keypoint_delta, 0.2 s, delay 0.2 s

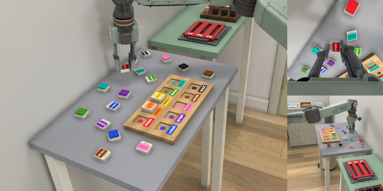R -109 560 985, -10 99 5, 97 9 21, 32. Camera 624, -5 57 82, 100 8 0

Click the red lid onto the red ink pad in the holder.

R511488569511501518495500493
